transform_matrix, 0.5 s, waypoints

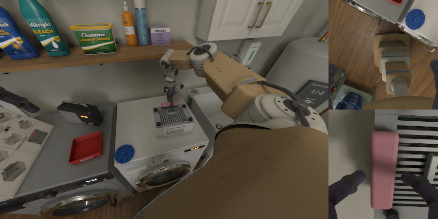R 458 -497 143, 0 1 -100, -83 55 1, 50, tips 0 -33 146, 0 33 147. L 398 95 486, 0 0 -100, 0 -100 0, 126, tips 0 75 146, 0 -74 147. Base. Head -45 44. Camera 75 -61 646, 51 -51 -70, -71 -71 0
right matrix: -0.553 -0.833 -0.003 0.458 -0.833 0.553 0.006 -0.497 -0.004 0.006 -1.000 0.143; gripper: 0.050; thumb: 0.000 -0.033 0.146; index: 0.000 0.033 0.147
left matrix: 1.000 0.000 -0.002 0.398 0.000 -1.000 0.002 0.095 -0.002 -0.002 -1.000 0.486; gripper: 0.126; thumb: 0.000 0.075 0.146; index: 0.000 -0.074 0.147
base: 0.000 0.000 0.000
head: -0.784 0.769

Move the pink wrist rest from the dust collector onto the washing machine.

right matrix: -0.553 -0.833 0.006 0.458 -0.833 0.553 -0.002 -0.497 -0.002 -0.006 -1.000 0.135; gripper: 0.044; thumb: 0.000 -0.028 0.146; index: 0.000 0.028 0.147
left matrix: 1.000 0.000 -0.001 0.398 0.000 -1.000 0.001 0.095 -0.001 -0.001 -1.000 0.486
